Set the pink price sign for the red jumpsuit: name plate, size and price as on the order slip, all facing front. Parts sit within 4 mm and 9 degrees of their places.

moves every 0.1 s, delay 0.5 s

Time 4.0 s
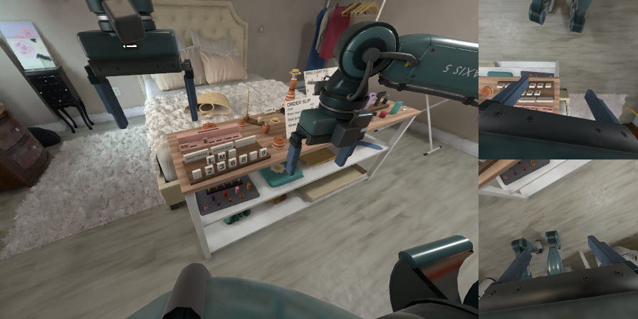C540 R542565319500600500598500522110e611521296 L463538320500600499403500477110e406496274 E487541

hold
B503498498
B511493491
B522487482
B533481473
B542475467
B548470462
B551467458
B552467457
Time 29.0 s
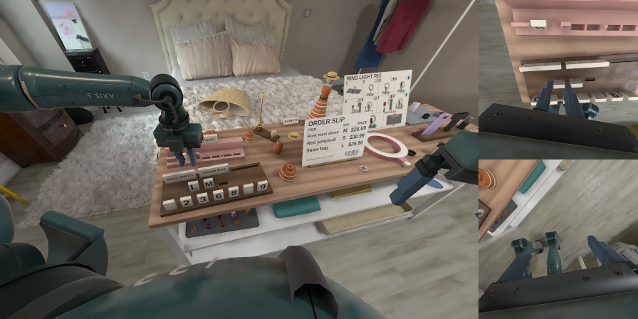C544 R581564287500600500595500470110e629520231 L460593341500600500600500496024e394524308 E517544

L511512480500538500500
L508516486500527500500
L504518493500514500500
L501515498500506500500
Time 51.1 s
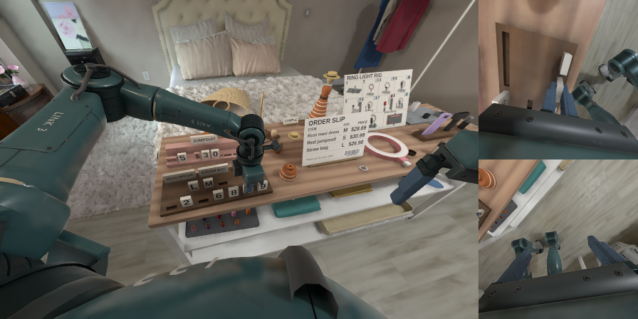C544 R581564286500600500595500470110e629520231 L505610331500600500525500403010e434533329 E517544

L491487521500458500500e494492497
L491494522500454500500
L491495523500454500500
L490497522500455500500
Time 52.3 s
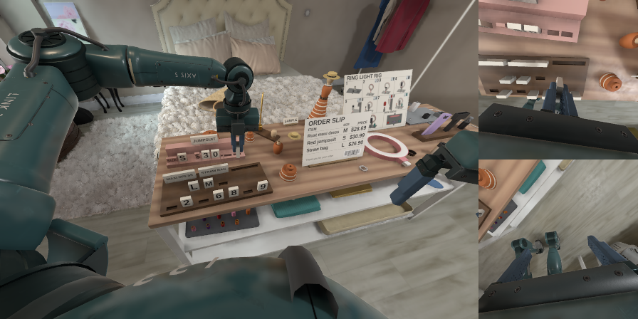C544 R581564286500600500595500470110e629520231 L497588352500600499599500513010e428521325 E517544

L491505522500454500500
L491507521500456500500
L492509519500460500500
L495514514500471500500
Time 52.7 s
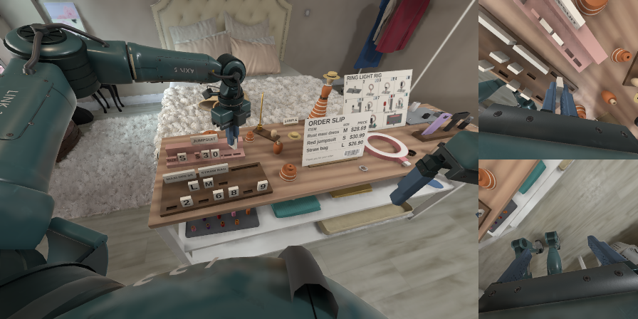C544 R581564286500600500595500470110e629520231 L492588362500600500567500574010e428520325 E517544

L497517509500483500500
L499513504501492500500
L500508501
hold
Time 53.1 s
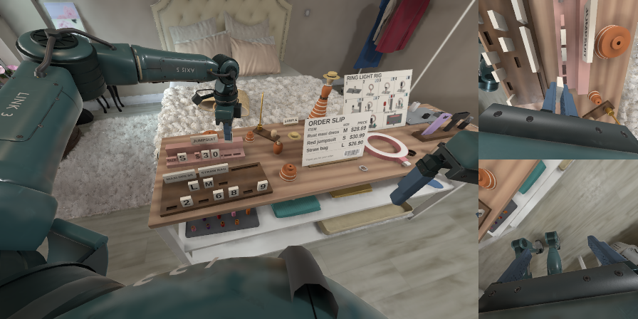C544 R581564286500600500595500470110e629520231 L488591371500600500506500600010e430521326 E517544

hold
hold
hold
hold
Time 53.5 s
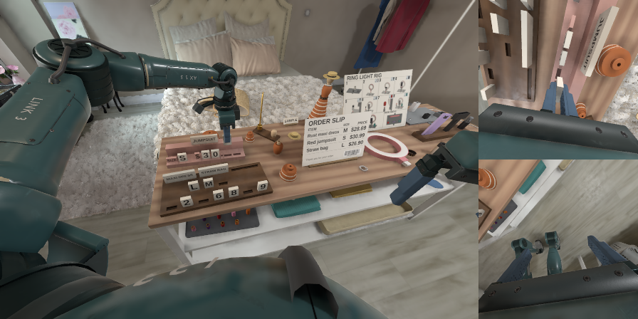C544 R581564286500600500595500470110e629520231 L487597375500600500482500598010e432524327 E517544

L499507499
L499515499
L499521500499500499500
L499523500
L500521500
L500517500
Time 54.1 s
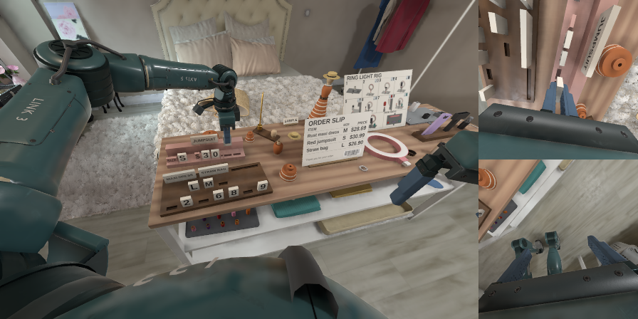C544 R581564286500600500595500470110e629520231 L487598374500600501483499598010e432525327 E517544

L500512500
L500509500
L500507499
L500507499
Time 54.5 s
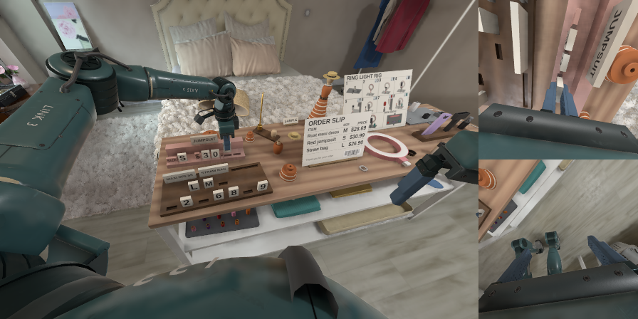C544 R581564286500600500595500470110e629520231 L487607374500600500483501598010e432529328 E517544

hold
hold
hold
hold
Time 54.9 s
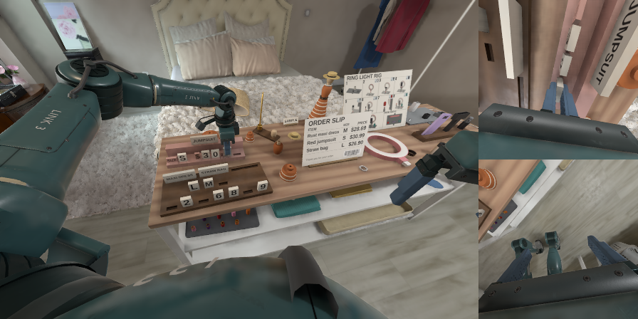C544 R581564286500600500595500470110e629520231 L487611374500600500483500598010e433532328 E517544

L500501500500500500514
hold
hold
hold
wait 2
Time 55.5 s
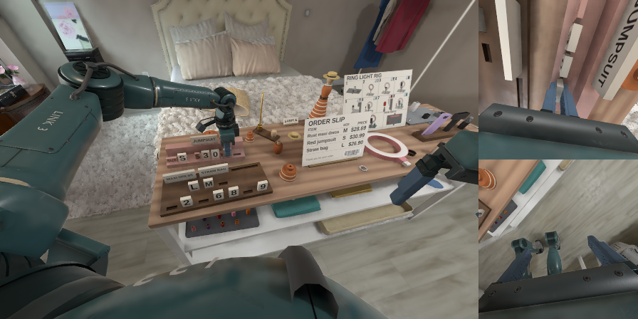C544 R581564286500600500595500470110e629520231 L487613374500600500483500598010e433533328 E517544

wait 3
L500491500
L500481499500501500500e499488499
L500470499500502500500e498480497
L501463497500506501500e497482497
L506467492500519501500e496485496
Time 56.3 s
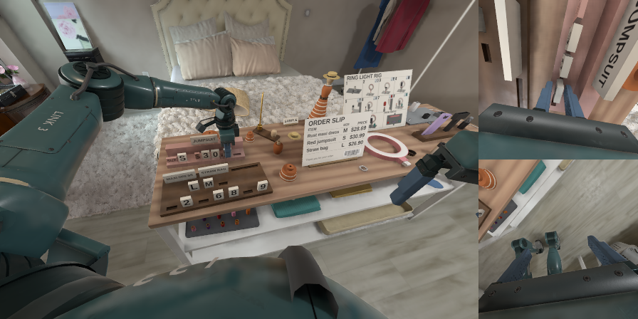C544 R581564286500600500595500470110e629520231 L487613374500600500483500598024e433533328 E517544

L511476486500531500500
L514486482500539500500
L515493480500543501500
L515496480500544501500
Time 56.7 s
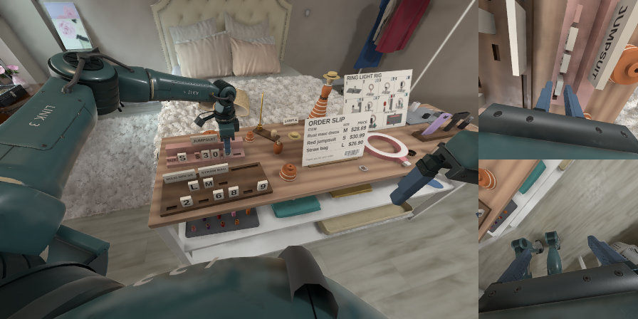C544 R581564286500600500595500470110e629520231 L487606374501600500484500599024e432528328 E517544

L515497480500545500500
L515499480500545500500
L515500480500544500500
L515500480500544500500
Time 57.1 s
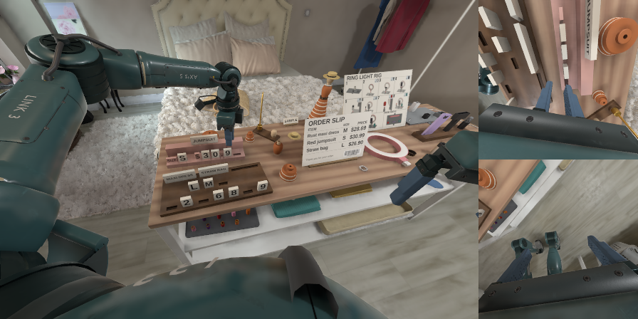C544 R581564286500600500595500470110e629520231 L490595370500600500518500598024e431523327 E517544

L515500480500545500500e507499501
L516501480500545501500e509499501
L516501480500544501500e510502502
L515503480500545500500e508503502
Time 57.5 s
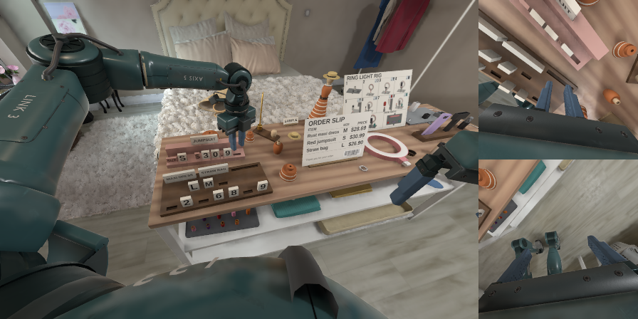C544 R581564286500600500595500470110e629520231 L497593361500600500576500565024e432523327 E517544

L515504480500545500500
L516505480500545500500
L515507480500544500500
L514510481500542500500
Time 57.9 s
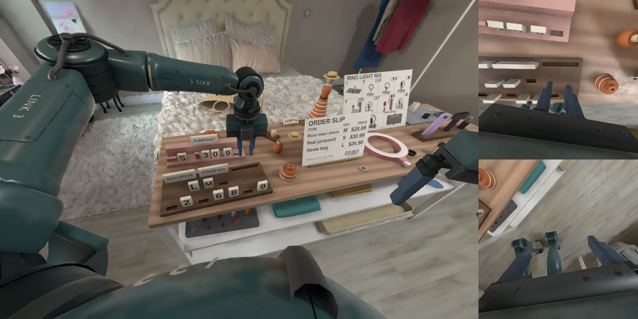C544 R581564286500600500595500470110e629520231 L504593351500600500600500495024e435523327 E517544

L513512483500538500500
L509516488500526500500
L505518494500514500500
L502515498
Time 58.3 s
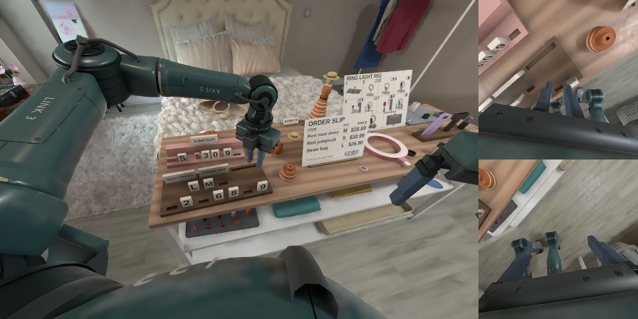C544 R581564286500600500595500470110e629520231 L511595342500600500574500433024e439525328 E517544

L500508500500501500500
hold
L500501500
hold
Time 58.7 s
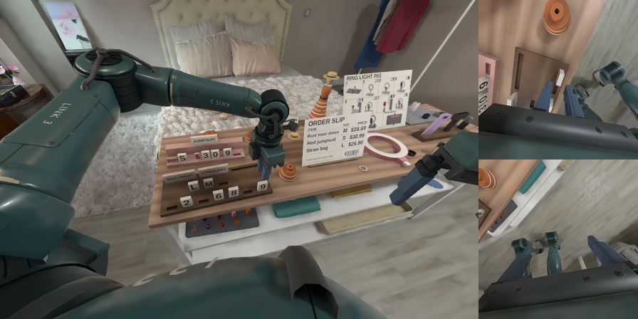C544 R581564286500600500595500470110e629520231 L516599335500600500532500405024e443529329 E517544

hold
hold
L500505500
L500511500
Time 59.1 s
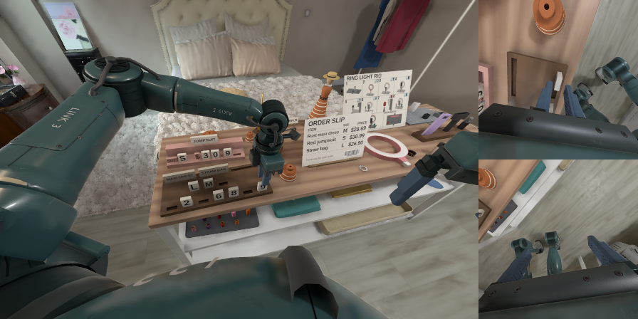C544 R581564286500600500595500470110e629520231 L517604334500600500525500403024e444531329 E517544

L500515500
L500515501
L500514500
L500512500e501502500
L500507500
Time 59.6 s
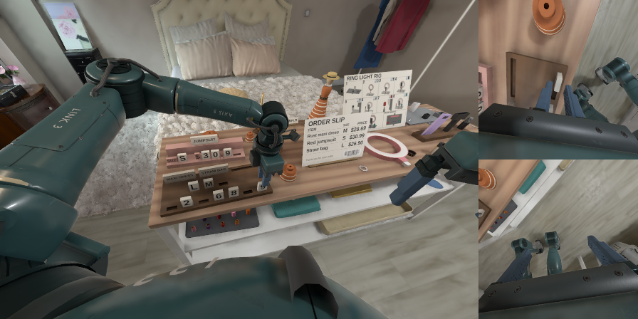C544 R581564286500600500595500470110e629520231 L517605334500600500525500403024e445532329 E517544

hold
hold
L500500500500500500476
hold
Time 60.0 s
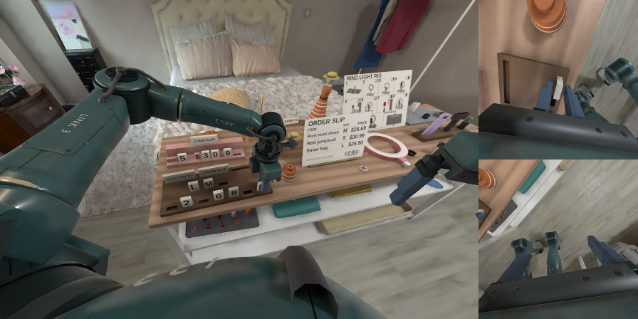C544 R581564286500600500595500470110e629520231 L517612334500600500525500403024e445535330 E517544

hold
hold
hold
hold
hold
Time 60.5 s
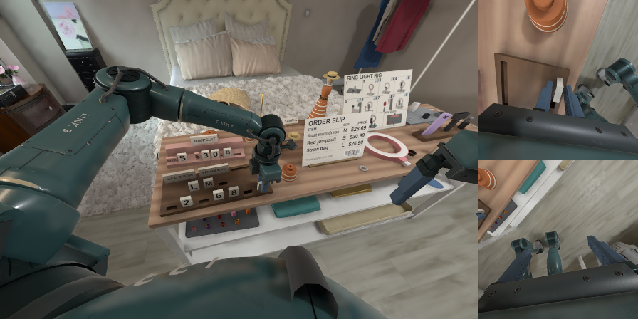C544 R581564286500600500595500470110e629520231 L517613334500600500525500403022e446535330 E517544

hold
L500490501
L500479501
L500468500
L498462501
L495459508500501500500
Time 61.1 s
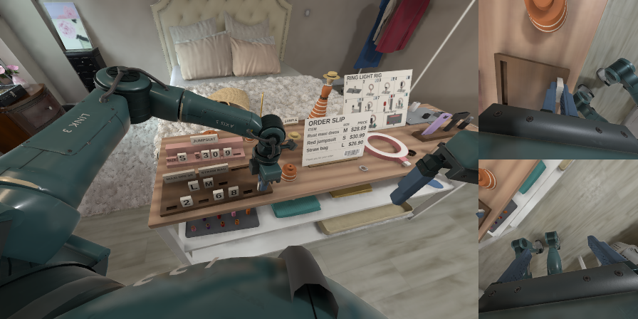C544 R581564286500600500595500470110e629520231 L517613334500600500525500403010e446535330 E517544

L490462519
L483473535500502500500
L476485548500503500500
L473495554500503500500
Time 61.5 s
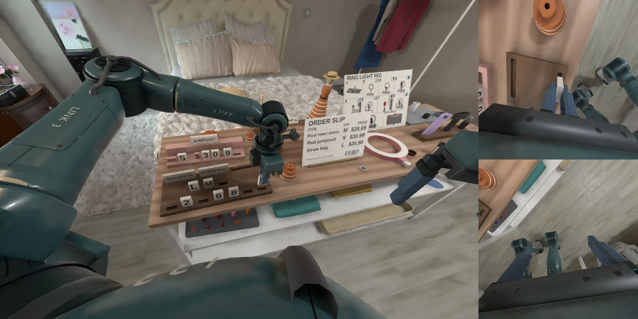C544 R581564286500600500595500470110e629520231 L517603335500600500525500403010e445531329 E517544

L473501555500503501500
L474506553500503501500
L477512546
L484518532501502500500
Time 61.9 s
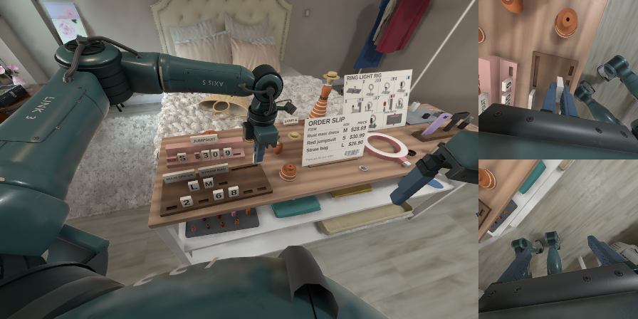C544 R581564286500600500595500470110e629520231 L511589346500600500522500403010e440524328 E517544

L492520517
L497515507
L499509502
hold
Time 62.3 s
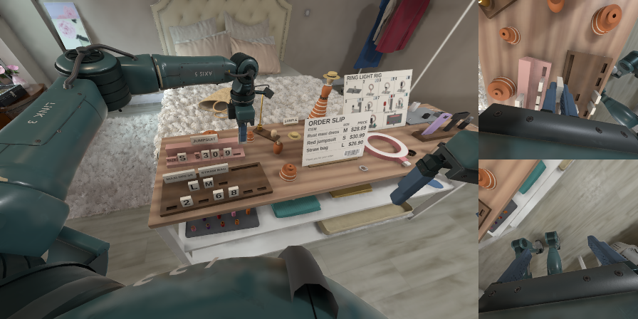C544 R581564286500600500595500470110e629520231 L500590369500600499518499402010e437528328 E517544

hold
L501500500
hold
hold
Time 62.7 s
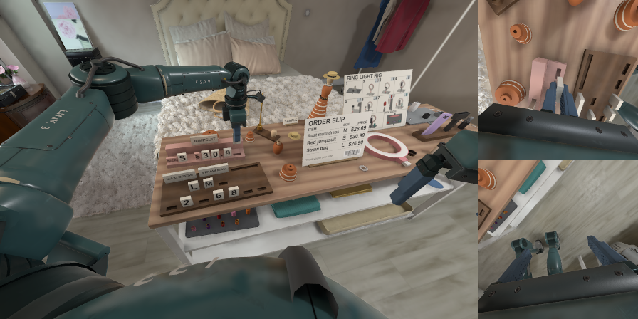C544 R581564286500600500595500470110e629520231 L496597376500600500517500401010e438532329 E517544

hold
L500507500
L500515500
L501521500
L501523500
L500521501
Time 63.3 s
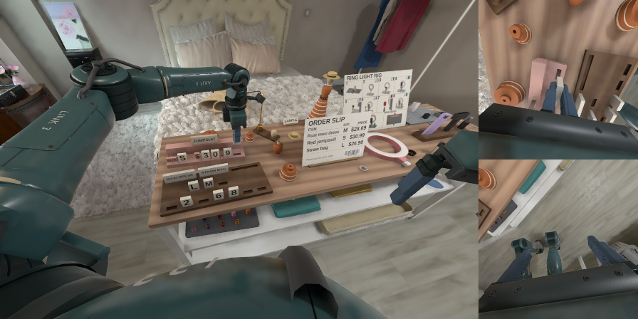C544 R581564286500600500595500470110e629520231 L496597376500600500517500401010e438533329 E517544

L500517501e503504500
L500512500
L500508500
L500508500
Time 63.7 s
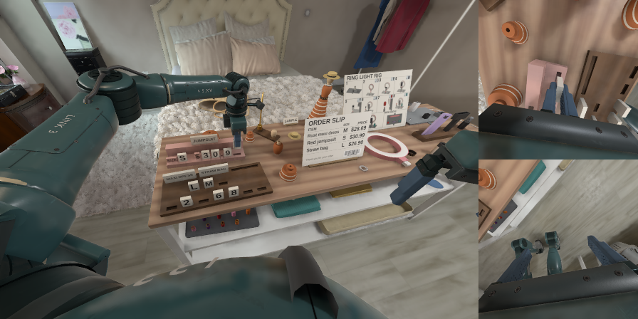C544 R581564286500600500595500470110e629520231 L496604376500600500517500401010e439536329 E517544

L501507500
hold
L500501500
hold
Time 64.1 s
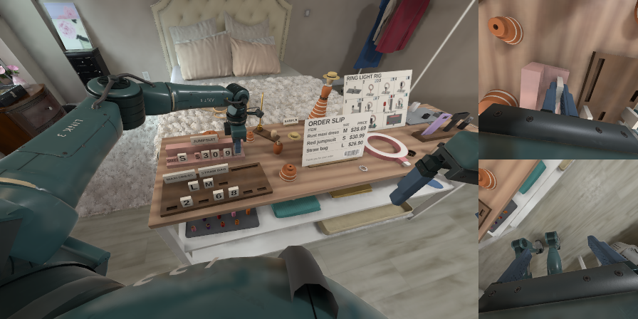C544 R581564287500600500595500470110e629520231 L496611376500600500517500401010e440539330 E517544

hold
L500501500500499500514
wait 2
L500500500
hold
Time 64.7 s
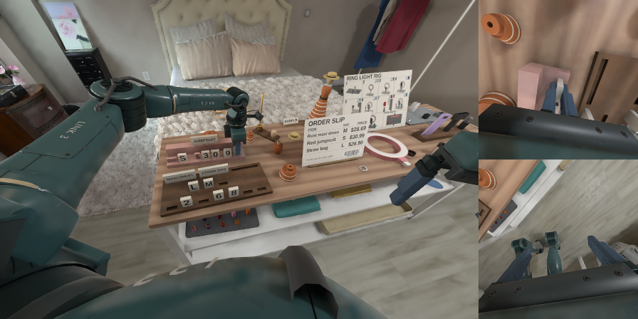C544 R581564286500600500595500470110e629520231 L496613376500600500517500401010e440540330 E517544

hold
hold
hold
hold
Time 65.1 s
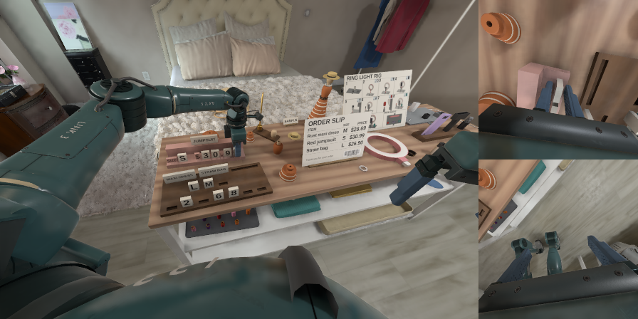C544 R581564286500600500595500470110e629520231 L496614376500600500518500402024e440540330 E517544

L500492500
L500484500500500500540
L499474499500500500540
L498467496500500500540
L497461491500500500540
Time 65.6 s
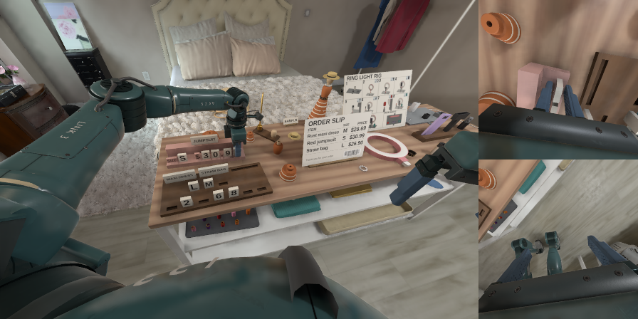C544 R581564286500600500595500470110e629520231 L496614376500600500518500402024e440540330 E517544

L495458486500500500537
L493460484
L493464484
L495473488
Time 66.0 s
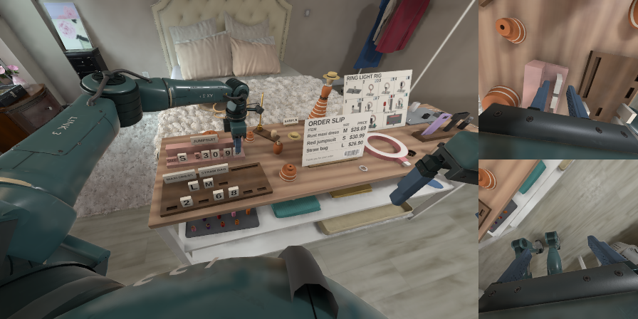C544 R581564286500600500595500470110e629520231 L496605376500600500518500402039e439537329 E517544

L497483492
L498492496
L500497499
hold
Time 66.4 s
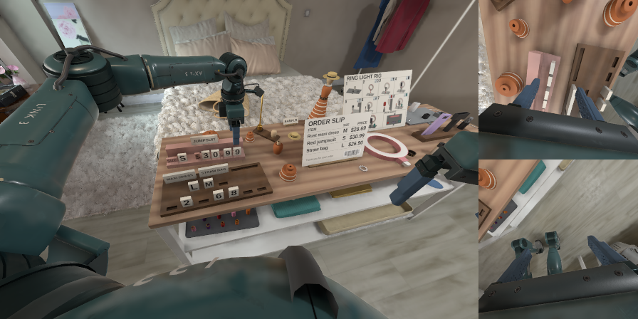C544 R581564286500600500595500470110e629520231 L494588370500600501518501402075e433528328 E517544

hold
hold
hold
hold
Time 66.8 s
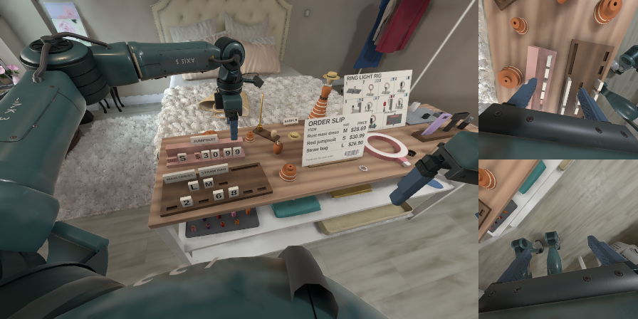C544 R581564286500600500595500470110e629520231 L492581367500600500518500402080e429524326 E517544

hold
hold
hold
hold
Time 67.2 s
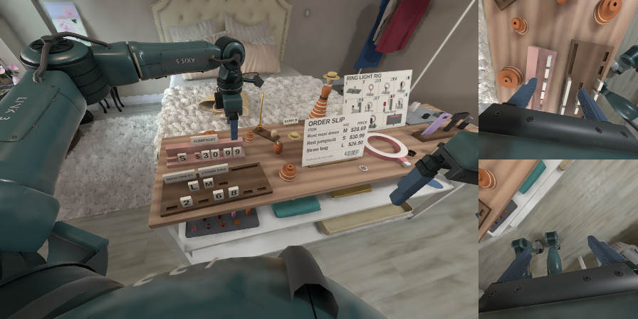C544 R581564286500600500595500470110e629520231 L493581367500600500518500402080e429524326 E517544

hold
hold
hold
hold
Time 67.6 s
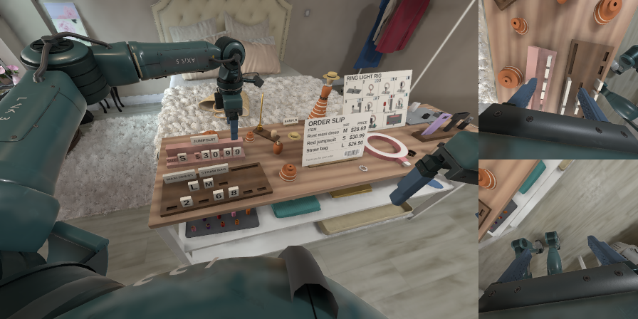C544 R581564286500600500595500470110e629520231 L493581367500600500518500402080e429524326 E517544

done
